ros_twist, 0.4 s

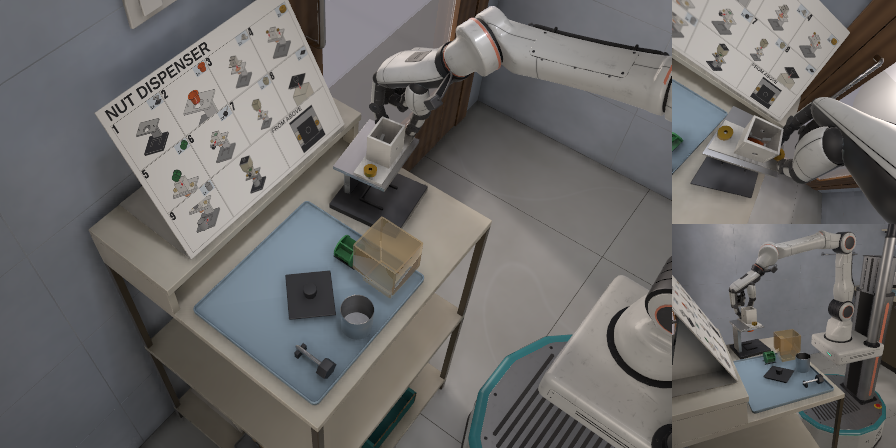R 636 47 160, -1 0 -100, 100 0 -1, 4, tips 9 48 176, 35 84 178, 9 63 99, -14 59 88, -31 58 79. Camera 114 838 1138, 38 -45 -81, -76 -65 0

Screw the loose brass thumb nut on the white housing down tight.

twist: {linear: {x: 0.000, y: 0.000, z: 0.000}, angular: {x: 0.00, y: 0.00, z: 0.00}}
gripper: {position: 0.014}
thumb: {thumb_x: 0.029, thumb_y: -0.013, thumb_z: 0.001}
index: {index_x: -0.031, index_y: 0.012, index_z: 0.000}
middle: {middle_x: 0.000, middle_y: 0.000, middle_z: 0.000}
ring: {ring_x: 0.000, ring_y: 0.000, ring_z: 0.000}
little: {little_x: 0.000, little_y: 0.000, little_z: 0.000}
